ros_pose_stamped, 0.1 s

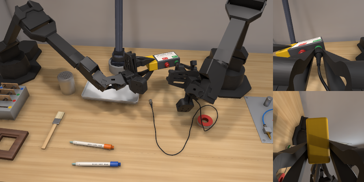R 162 149 152, -61 79 0, -15 -12 98, 32. L 183 243 164, -94 -29 -18, -24 94 -25, 15. Camera 870 134 662, -74 -5 -67, -7 100 1
right_pose: {position: {x: 0.1619, y: 0.1486, z: 0.1521}, orientation: {x: 0.292, y: -0.643, z: -0.690, w: 0.163}}
right_gripper: {position: 0.0320}
left_pose: {position: {x: 0.1827, y: 0.2431, z: 0.1639}, orientation: {x: 0.015, y: -0.769, z: 0.176, w: 0.614}}
left_gripper: {position: 0.0152}

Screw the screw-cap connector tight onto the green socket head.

right_pose: {position: {x: 0.1616, y: 0.1487, z: 0.1522}, orientation: {x: 0.292, y: -0.643, z: -0.689, w: 0.163}}
right_gripper: {position: 0.0220}
left_pose: {position: {x: 0.1825, y: 0.2422, z: 0.1643}, orientation: {x: -0.150, y: -0.754, z: 0.304, w: 0.562}}
left_gripper: {position: 0.0119}
